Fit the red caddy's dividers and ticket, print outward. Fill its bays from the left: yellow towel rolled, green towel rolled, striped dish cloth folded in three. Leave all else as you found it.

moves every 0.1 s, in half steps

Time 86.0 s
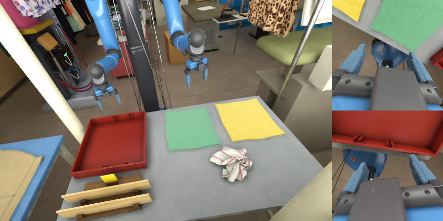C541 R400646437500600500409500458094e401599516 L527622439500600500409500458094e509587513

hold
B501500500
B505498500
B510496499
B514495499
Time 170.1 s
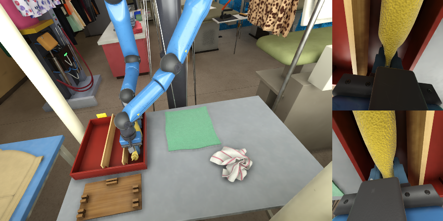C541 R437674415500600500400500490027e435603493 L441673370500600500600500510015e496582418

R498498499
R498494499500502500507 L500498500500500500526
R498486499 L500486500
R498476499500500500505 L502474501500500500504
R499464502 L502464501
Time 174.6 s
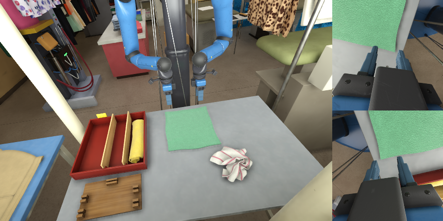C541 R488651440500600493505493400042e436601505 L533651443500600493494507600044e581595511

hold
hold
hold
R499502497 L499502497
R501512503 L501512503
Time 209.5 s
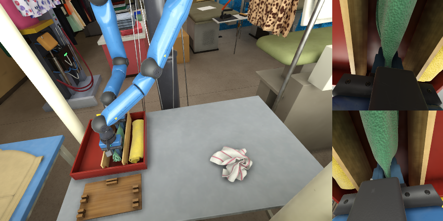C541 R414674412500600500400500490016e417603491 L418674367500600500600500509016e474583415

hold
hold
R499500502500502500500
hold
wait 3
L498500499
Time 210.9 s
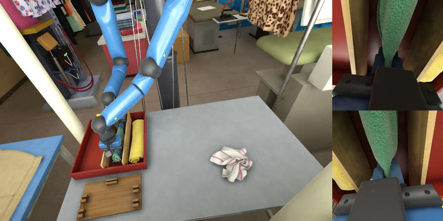C541 R414674412500600500400500491022e417603491 L418674367500600500600500510016e473582414

hold
R500496500500500500511 L502496501500500500522
R500496500 L502494501
R500488500499500502507 L502490501500502500523
R499478502 L500478500
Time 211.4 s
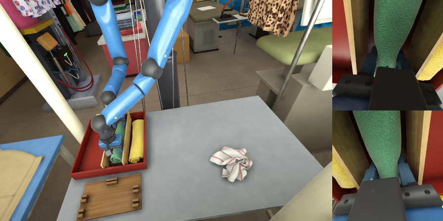C541 R413672412499600500400499491045e417603492 L418672367500600500600500509044e474583415

R499466502500500500505 L499466502500500500505
R500456500 L499456502
R500444500500500500503 L500444500500500500503
R500432500 L500432500
R501428496500498500503 L505428498501498498503
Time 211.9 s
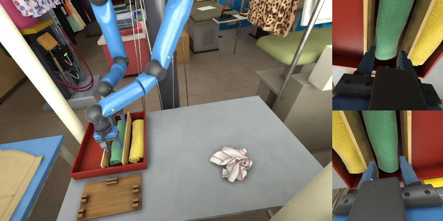C541 R413657412500600499400500490056e417603492 L418657368500600500600500510055e478587418

R504430491500494500500 L515430495501492498500
R507444475500484500500 L532444489500482500500
R512466457500470500500 L555466480500470500500
R518484443502458501495 L577486474501460498495
R520498431502452501500 L589498468501452498500
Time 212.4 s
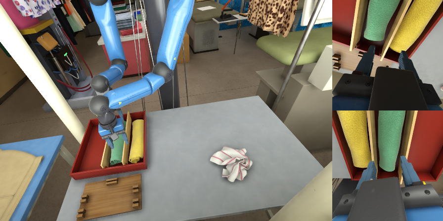C541 R416646402500600500406499465056e416603482 L432646363500600500594500535055e486591420

R520504426500450500492 L595506464500448500492
R522504427500448500500 L597508464500448500500
R522504427500448500500 L598506467500448500500
R520504426498448499497 L596504468500448500500
R519504428498450499495 L593504469501450498495
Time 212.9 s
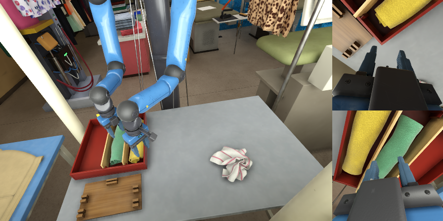C541 R422648381500600500435500424043e418600462 L458647353499600500565500576042e499596421

R520504431500452500500 L589506468501452498500
R518502443500460500500 L575504473500460500500
R511500461498472499500 L551502483498472499500
R505500481498484499500 L527502491499486497500
L509500499
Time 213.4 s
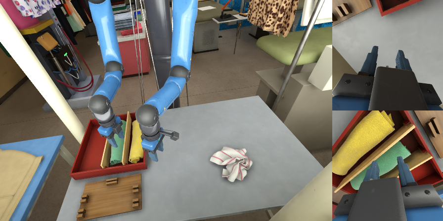C541 R425649369500600500459500409043e419595449 L473649348500600500542500591042e505597421

hold
L499498502500500500500
R500500500 L500500500
B500502505
B498508518
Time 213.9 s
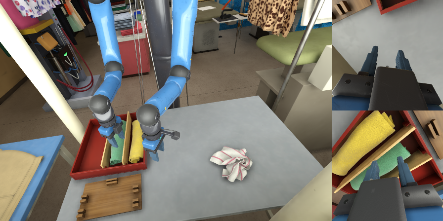C541 R427649369500600500460500409043e420595449 L475649348500600500540500591042e505597421

B496517535
B494524549
B492528557
B492528558
B493525552
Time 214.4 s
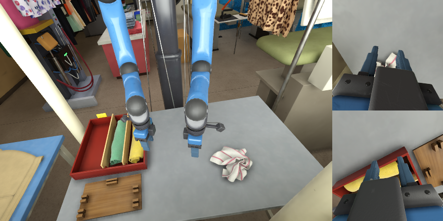C541 R467649361500600500478500402043e441595439 L518649350500600500522500598042e530597427

B495517537
B498508519
B500505512
B500510521
B500519538
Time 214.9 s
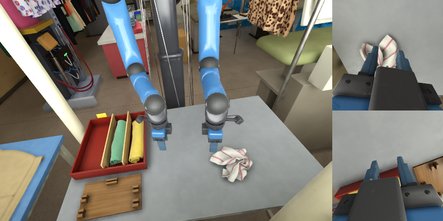C541 R482649360501600500487500401043e453595435 L534648354501600500513500599042e543597433

B500527552
B500531558
B500530556
B500524548
B500516534
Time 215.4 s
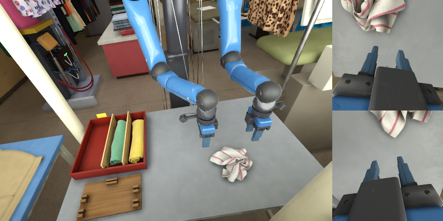C541 R527649361499600500507500400043e480595428 L579649365499600500493500600042e568597443

B500506515
hold
hold
hold
hold
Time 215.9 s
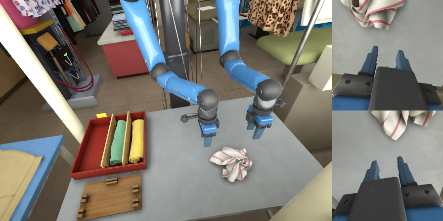C541 R526649361500600500509500400043e482595428 L579648366500600500491500600042e571597445

hold
hold
hold
hold
hold
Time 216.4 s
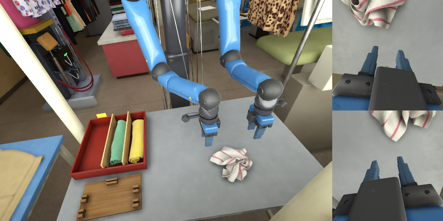C541 R527649361500600500509500400043e483595428 L579648366500600500491500600042e571597445

R506506496501494498500 L494506498499502502500
R512516492501486498497 L490516498500504504500
R520530486501476496500 L478530496500508504500
R527542480501466492500 L467542492500512506497
R526548476502462490500 L463550490499512508500
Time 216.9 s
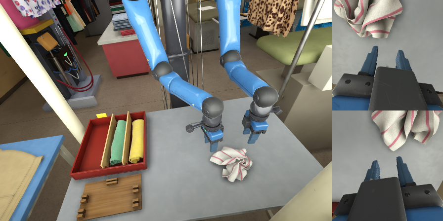C541 R532657358504600502530501405040e485593424 L574656365496600500498500600042e570597444

R525552475501464492500 L463554490499512508500
R520554482500472494500 L474556494500510506500
R514556491501482496500 L484556496499506504500
R506556496 L494554500
R503550499 L499550502
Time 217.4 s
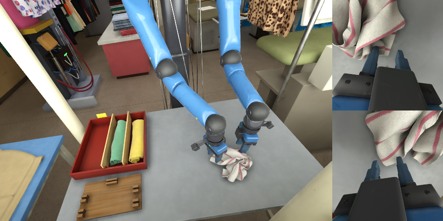C541 R536672354507600505547501412040e490586415 L569672364492600501505500600039e569595441

R499542502 L499542502
R499534502500500500490 L500532500497500501490
R500518500 L500518500
R499508502500500500490 L500508500500500500490
R499508502500500500500
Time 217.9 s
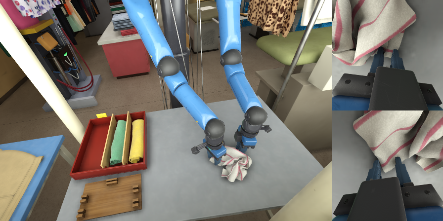C541 R536677354508600504547499412029e493582411 L569677364491600500505501600020e569594439

R497508501500500500490 L500508500502500501490
R497508503502500501490
R497508503502500501490 L501508503502500501494
R497508503500500500490 L501508503503500499494
R499508504500502500493
